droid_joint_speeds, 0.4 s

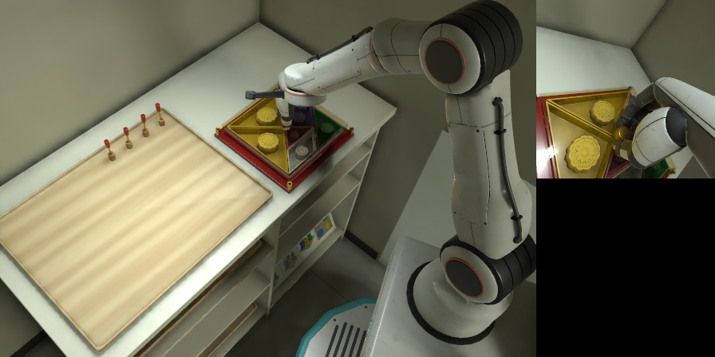R joints 31 25 116 -79 27 95, 538 -362 73, 0 -2 -100, 37 -93 2, 17, tips 22 46 176, 34 85 178, 8 85 177, -15 61 80, -31 59 72. Torso joints 530. Base. Camera 277 496 1044, 19 -55 -81, -92 -38 4

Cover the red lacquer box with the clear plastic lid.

[0.00, 0.01, 0.00, -0.01, 0.00, 0.02, 0.85, -0.008, -0.076, 0.025, 0.007, 0.042, 0.014, 0.002, 0.036, 0.014, 0.000, 0.000, 0.000, 0.000, 0.000, 0.000, 0.000, 0.000, 0.000, 0.000]
